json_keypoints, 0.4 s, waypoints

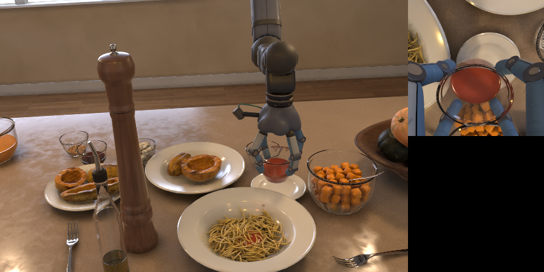R 451 -156 100, 1 -1 -100, -16 99 -1, 73, tips 0 -47 147, 46 0 146, 0 42 146, -43 0 146. Base. Camera 1292 -578 650, -86 25 -45, 30 95 -5
{"arm": {"points": [449.2, -155.1, 219.8, 458.2, -201.7, 100.2, 443.3, -110.0, 99.4], "thumb": [0.0, -47.1, 146.5], "index": [45.7, 0.3, 146.4], "middle": [0.2, 41.8, 146.4], "ring": [-43.2, 0.2, 146.3]}, "base": [0.0, 0.0, 0.000]}

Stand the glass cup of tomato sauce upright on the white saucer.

{"arm": {"points": [432.2, -143.3, 200.4, 437.9, -182.1, 80.5, 426.1, -104.8, 80.4], "thumb": [0.0, -29.2, 142.6], "index": [19.8, 0.4, 139.4], "middle": [0.3, 16.6, 138.5], "ring": [-17.2, -0.2, 138.3]}, "base": [-0.1, 0.1, 0.000]}
